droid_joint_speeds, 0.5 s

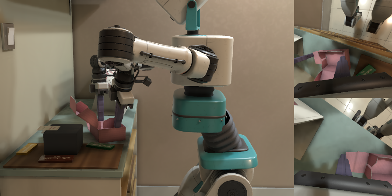R joints 77 42 -79 98 -94 91 -153, 467 -179 21, -4 9 -100, -46 88 9, 0. L joints 108 46 -111 138 -102 54 -56, 342 63 67, 20 -37 -91, -42 80 -42, 0. Torso joints 288. Base. Camera 104 1290 412, 10 -98 -19, -99 -10 1

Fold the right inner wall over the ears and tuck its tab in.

[0.04, -0.03, 0.04, 0.04, 0.07, 0.05, 0.07, 1.00, 0.00, -0.01, 0.00, 0.00, 0.00, 0.00, 0.00, 1.00, 0.000, 0.000, 0.000, 0.000]
